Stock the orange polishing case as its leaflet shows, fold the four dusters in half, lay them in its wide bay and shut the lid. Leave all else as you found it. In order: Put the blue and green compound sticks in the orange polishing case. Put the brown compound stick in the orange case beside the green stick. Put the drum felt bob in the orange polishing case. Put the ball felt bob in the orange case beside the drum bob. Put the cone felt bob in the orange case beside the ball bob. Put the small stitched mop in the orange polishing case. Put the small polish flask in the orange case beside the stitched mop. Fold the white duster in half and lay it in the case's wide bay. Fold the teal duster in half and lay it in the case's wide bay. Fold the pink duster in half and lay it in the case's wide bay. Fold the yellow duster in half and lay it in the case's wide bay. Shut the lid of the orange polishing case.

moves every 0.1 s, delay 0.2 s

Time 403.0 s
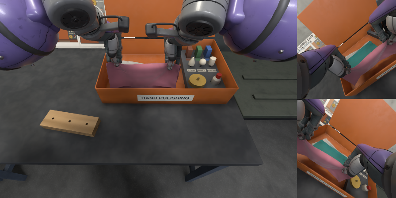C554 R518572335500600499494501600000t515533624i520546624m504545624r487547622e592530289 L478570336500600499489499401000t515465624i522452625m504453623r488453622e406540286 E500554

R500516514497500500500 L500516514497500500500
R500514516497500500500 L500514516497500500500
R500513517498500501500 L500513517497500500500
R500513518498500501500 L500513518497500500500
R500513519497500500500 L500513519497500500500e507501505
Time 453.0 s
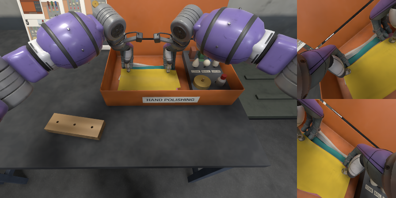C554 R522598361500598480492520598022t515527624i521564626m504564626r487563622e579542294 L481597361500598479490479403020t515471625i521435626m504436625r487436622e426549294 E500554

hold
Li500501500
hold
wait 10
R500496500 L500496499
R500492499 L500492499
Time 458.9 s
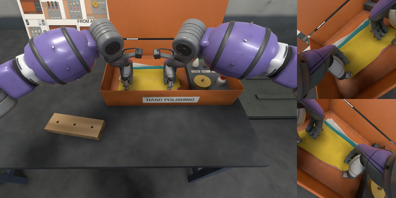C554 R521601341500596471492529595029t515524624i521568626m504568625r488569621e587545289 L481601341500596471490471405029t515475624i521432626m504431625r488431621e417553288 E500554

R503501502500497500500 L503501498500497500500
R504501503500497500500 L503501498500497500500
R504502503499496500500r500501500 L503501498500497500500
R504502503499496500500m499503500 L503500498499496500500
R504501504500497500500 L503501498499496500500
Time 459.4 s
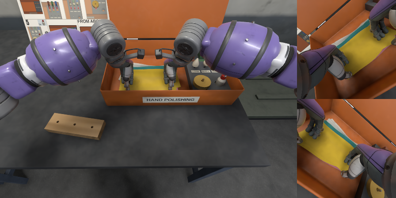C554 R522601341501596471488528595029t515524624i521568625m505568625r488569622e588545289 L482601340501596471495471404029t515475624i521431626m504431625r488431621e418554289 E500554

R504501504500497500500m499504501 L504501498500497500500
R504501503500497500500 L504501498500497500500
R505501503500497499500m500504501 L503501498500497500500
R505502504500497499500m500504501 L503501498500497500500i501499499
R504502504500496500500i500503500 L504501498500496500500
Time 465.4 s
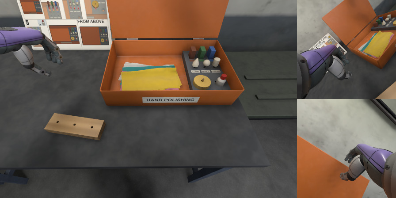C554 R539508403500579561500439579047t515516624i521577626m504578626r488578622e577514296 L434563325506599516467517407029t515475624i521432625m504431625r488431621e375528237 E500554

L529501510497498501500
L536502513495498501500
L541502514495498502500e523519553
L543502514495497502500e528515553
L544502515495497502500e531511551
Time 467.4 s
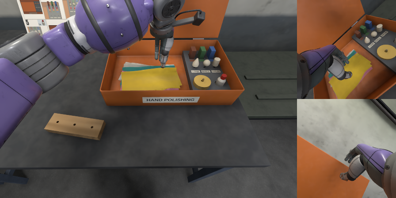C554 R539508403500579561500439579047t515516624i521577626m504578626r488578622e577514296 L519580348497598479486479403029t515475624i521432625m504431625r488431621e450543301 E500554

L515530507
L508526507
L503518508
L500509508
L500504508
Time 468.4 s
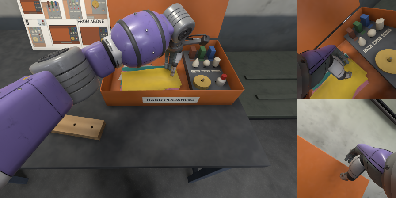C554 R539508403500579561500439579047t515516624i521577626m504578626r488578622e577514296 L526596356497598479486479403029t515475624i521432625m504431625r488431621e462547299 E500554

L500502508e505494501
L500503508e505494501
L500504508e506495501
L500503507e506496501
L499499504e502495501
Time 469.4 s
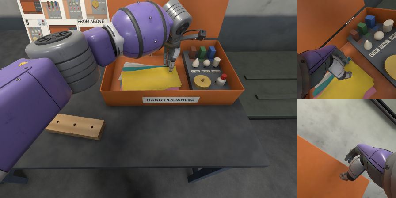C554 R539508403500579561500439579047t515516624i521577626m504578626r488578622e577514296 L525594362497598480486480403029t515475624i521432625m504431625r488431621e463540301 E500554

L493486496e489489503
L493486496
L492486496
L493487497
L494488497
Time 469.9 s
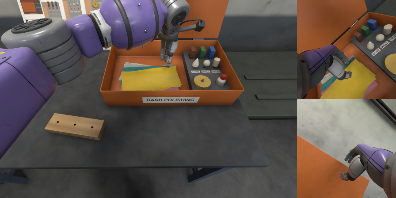C554 R539508403500579561500439579047t515516624i521577626m504578626r488578622e577514296 L521587360497598480486480403029t515475624i521432625m504431625r488431621e457536302 E500554

L495490498
L497493499
L499498499
hold
hold
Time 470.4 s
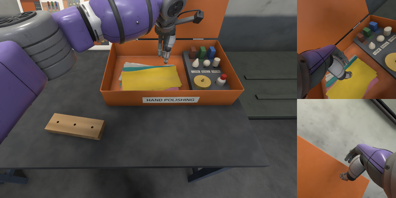C554 R539508403500579561500439579047t515516624i521577626m504578626r488578622e577514296 L519582358497598480486480403029t515475624i521432625m504431625r488431621e454534302 E500554

R500500502 L491496497501500500500
R500500504 L482492493502501500500
R499500506 L475489490503502500500
R499500507 L471487487504502500500
R500500507 L469486486504502499500e458494493
R500500507 L467485486504502499500
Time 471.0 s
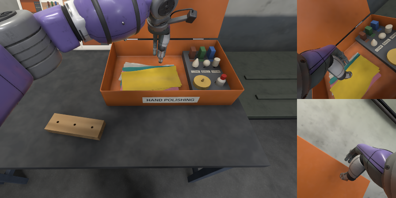C554 R539508405500579561500439579047t515516624i521577626m504578626r488578622e575514297 L511579355497599484484484403029t515475624i521432625m504431625r488431621e440533301 E500554

R499501508 L467485486504502499500
R500501508 L466486485504503499500
R500502507 L465490485504503499500
R500502506501500500500 L465493486503502500500
R500504506 L465494486503502499500e463497478
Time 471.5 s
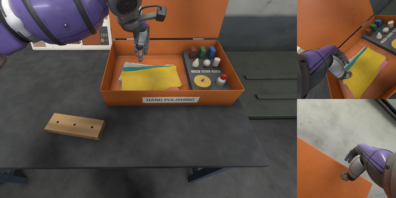C554 R539509409500579561500439579047t515516624i521577626m504578626r488578622e570513298 L492570348499600493480493402029t515475624i521432625m504431625r488431621e417531294 E500554

R500506505 L465495485504503499500
R499506504 L464495485504503499500
R500506504 L464496486503502499500
R501507503 L463496485503502499500
R501508502 L464497485503503499500
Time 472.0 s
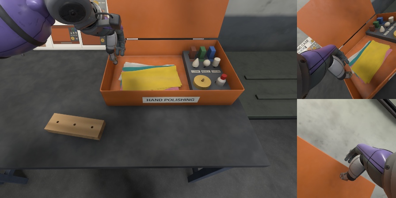C554 R539511412500579562500438579047t515516624i521577626m504578626r488578622e568514299 L473567340501600501475501403029t515475624i521432625m504431625r488431621e398531280 E500554

R500508500 L464497485504503499500
R500507500 L464496485504502499500
R500507500 L464496485504502499500
R500508499e505502499 L464496486504503499500
R500508499 L465497486504503499500
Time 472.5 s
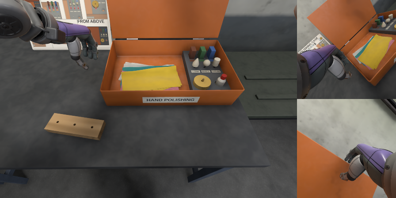C554 R539515413500579562500438579047t515516624i521577626m504578626r488578622e569517299 L453565332503600509471509405029t515475624i521432625m504431625r488431621e382530259 E500554

R500507499 L467496487504502498500
R500507499 L472497488503502499500
R501505499 L478498491
L487499495
L496500498500500499500
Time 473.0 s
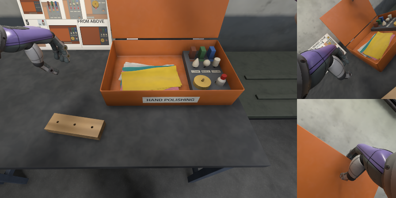C554 R539519412500579562500438579047t515516624i521579626m504578626r488579622e571518298 L436563326505599516467517407029t515475624i521432625m504431625r488431621e376527238 E500554

R500501500
hold
R500500499t500503501i500499500m500497500r500497500
R500499494t500506500m500495500r500495500
R500497488i500499500m500495500r500495500
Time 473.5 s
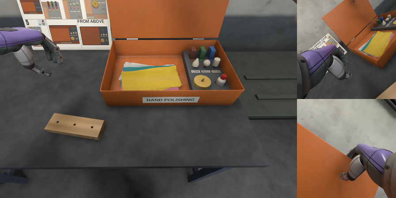C554 R539519412500579562500438579047t515517624i521579626m504577625r488578622e571518298 L434563325506599516467517407029t515475624i521432625m504431625r488431621e375526236 E500554

R500496483t500502500i500498500m500500499r500499500
R500496480t500505499i500495499m500500499r500498500
R500496477499500500500t501513497i500491499m500497499r500498499
R500496476t501516496i499490498m500495499r500497499
R500497476r500498500e519497491
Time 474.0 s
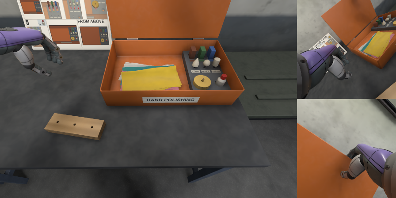C554 R539517402500579562500438579032t516527623i521575625m504573625r488573622e580520295 L434563325506599516467517407029t515475624i521432625m504431625r488431621e375526236 E500554

R500497477t500506499i500494500m500496500e518498490
R501498476500499500500t499486504i501502502m500501502e516501492
R500500476500498500500e517504491
R500503476500498500500e517504490
R500501477500497500500m500501500e517503489
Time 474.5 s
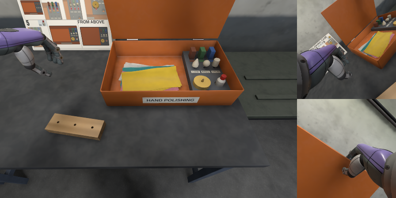C554 R539516389500578562499438578028t515527624i521569625m504570626r488571622e590520290 L434563325506599516467517407029t515475624i521432625m504431625r488431621e375526236 E500554

R500503477500497501500t500499500e516503489
R501506477500497500500
R501505478501497500500
R500508477501497500500
R500508477501496500500t500502499
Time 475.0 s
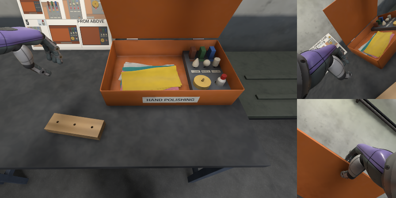C554 R539518376496577563495437577034t515522625i521570626m504571626r488571622e599523284 L434563325506599516467517407029t515475624i521432625m504431625r488431621e375526236 E500554

R501509478501495500500
R501509479501495500500
R500508481501495501500
R500507484501496501500t499503500e512501487
R501507488500497500500
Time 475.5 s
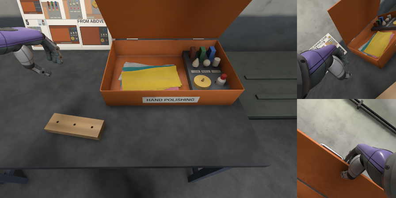C554 R539523364491576565489435575035t515521624i521570626m504571626r488571622e607527276 L434563325506599516467517407029t515475624i521432625m504431625r488431621e375526236 E500554

R500503494t499504500
R500501498
Rt499505499
Rt500505499
R501500500
R502503496501499500500
R504506491
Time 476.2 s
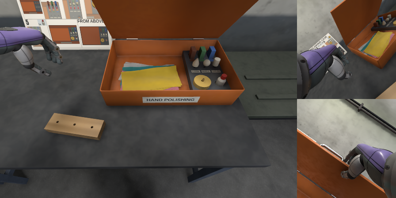C554 R539525360489576564487435575033t515523624i521570626m504571626r488571622e610527273 L434563325506599516467517407029t515475624i521432625m504431625r488431621e375526236 E500554

R507509488501498500500 L500500500
R508511486501497501500
R508512484501497501500
R508513483501496500500
R508514484501495500500t499502500
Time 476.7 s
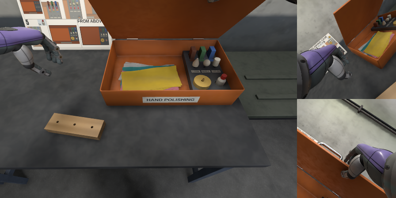C554 R542529354486574565485433573032t515523624i521570626m504571626r488571622e615530265 L434563325506599516467517407029t515475624i521432625m504431625r488431621e375526236 E500554

R508515484501494500500
R506515484501494500500
R505516485501494501500t499503499
R504517486501493501500
R504518486501493500500
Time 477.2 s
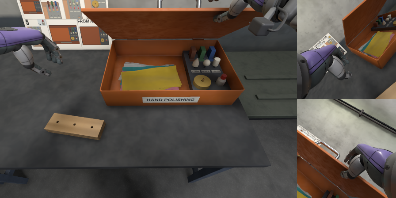C554 R545537345480573565478431569034t515522625i521570626m504571626r488571622e622531252 L434563325506599516467517407029t515475624i521432625m504431625r488431621e375526236 E500554

R503519486501494500500t499504499
R502518487501494501500
R501518488500494501500
R501520488500494500500
R501520489501495500500
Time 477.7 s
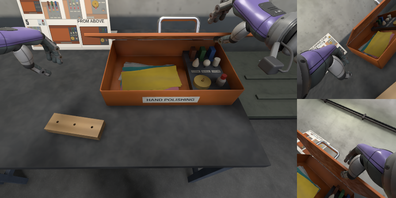C554 R546547338471571564471430565033t515522624i521570626m504571626r488571622e625532242 L434563325506599516467517407029t515475624i521432625m504431625r488431621e375526236 E500554

R500521490501496500500
R500521491500496501500t499503500
R501521491500497501500
R501522492501498500500
R500521493501498500500
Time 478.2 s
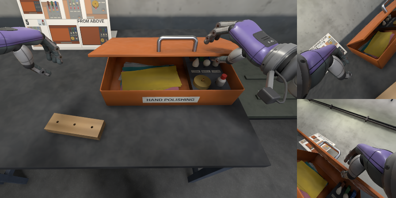C554 R546558332465570563467428561032t515523624i521570626m504571626r488571622e626533236 L434563325506599516467517407029t515475624i521432625m504431625r488431621e375526236 E500554

R500521493t499502500
R501520494
R501517495
R500512497
R500507498
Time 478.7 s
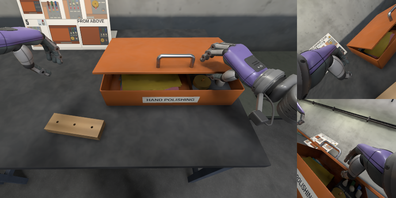C554 R546570328464569563466428560033t515523624i521570626m504571626r488571622e626536235 L434563325506599516467517407029t515475624i521432625m504431625r488431621e375526236 E500554

hold
hold
hold
R500501499t500502500
R500502498
R500503497
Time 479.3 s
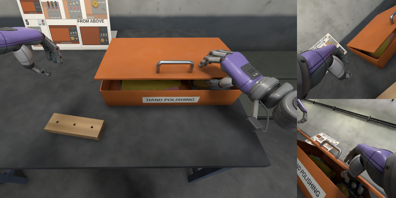C554 R546572327464569563466428560033t515523624i521570626m504571626r488571622e626537235 L434563325506599516467517407029t515475624i521432625m504431625r488431621e375526236 E500554

R501503496
R501504496
R500505496
R500505496
R500505495t500504500
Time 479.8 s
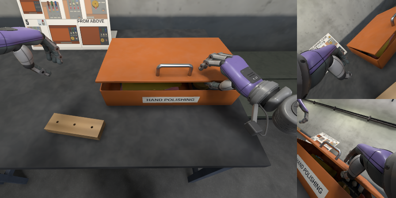C554 R546575326464569563466428560034t515522625i521570626m504571626r488571622e626537234 L434563325506599516467517407029t515475624i521432625m504431625r488431621e375526236 E500554

R500504495t500504499
R501503496
R501503498t500505499
R500502499
hold
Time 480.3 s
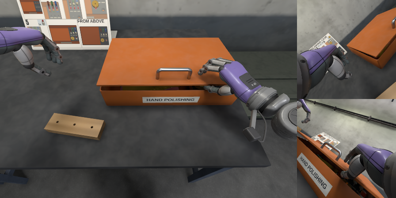C554 R546577323464569563466428560033t515522625i521570626m504571626r488571622e626537234 L434563325506599516467517407029t515475624i521432625m504431625r488431621e375526236 E500554

Rt500504499
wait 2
R500500500
hold
R501501499
hold
R500501500
R500501500
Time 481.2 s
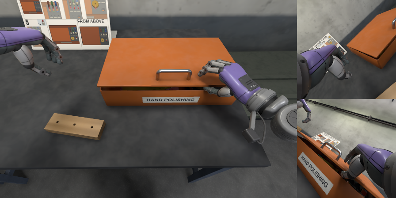C554 R546578323464569563465428560033t515523624i521570626m504571626r488571622e626537233 L434563325506599516467517407029t515475624i521432625m504431625r488431621e375526236 E500554

R500501500
hold
R500501500
hold
R500501500
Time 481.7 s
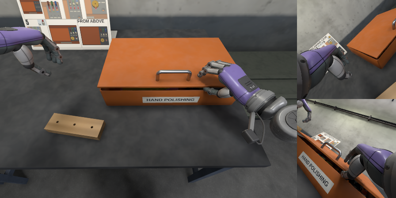C554 R546579323464569563466428560033t515523624i521570626m504571626r488571622e626538234 L434563325506599516467517407029t515475624i521432625m504431625r488431621e375526236 E500554

R500501500
R500501500
hold
Rt499501501
hold
Rt499500501
Rt499499500
hold
Rt499498500
hold
Rt499498500
Rt499497500
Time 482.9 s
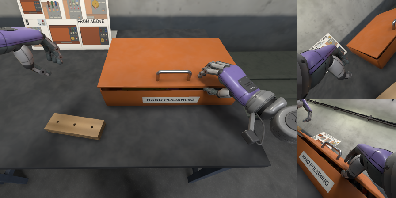C554 R546579323464569563466428560031t515524624i521570626m504571626r488571622e626538234 L434563325506599516467517407029t515475624i521432625m504431625r488431621e375526236 E500554

hold
R500501500
R500501499t499496501
R500501498
hold
R500501498t500495501
R500502498t500494501
Rt501493501
R500502499t501492501
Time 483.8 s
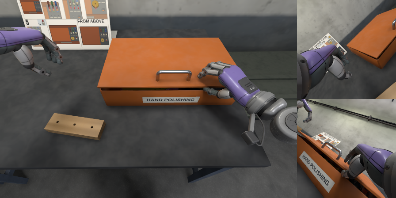C554 R546579322464569563466428560030t514526624i521570626m504571626r488571622e626537233 L434563325506599516467517407029t515475624i521432625m504431625r488431621e375526236 E500554

R500502498t501491501
R500503498t502490501
Rt502489501
R500503499t502488501
R500504499t502487501
Rt502486502
